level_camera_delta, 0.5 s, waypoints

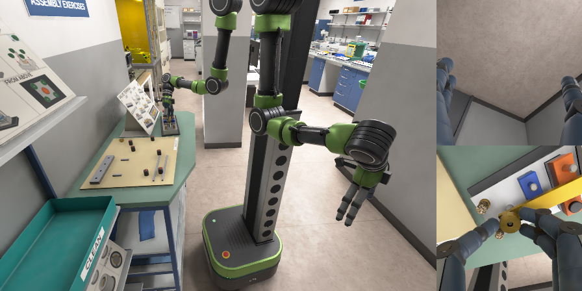R -309 550 1276, -1 100 0, 13 0 99, 23, tips 0 -21 145, 12 20 146, -12 19 147. L 399 440 429, 6 100 -4, 81 -2 59, 126, tips 0 75 145, 12 -74 147, -12 -74 147. Base. Camera 649, 1 51 86, 100 -2 0

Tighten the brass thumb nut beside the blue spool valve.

R501500500500493499501t500501501i500499501m500499500 L500500500 B500500500
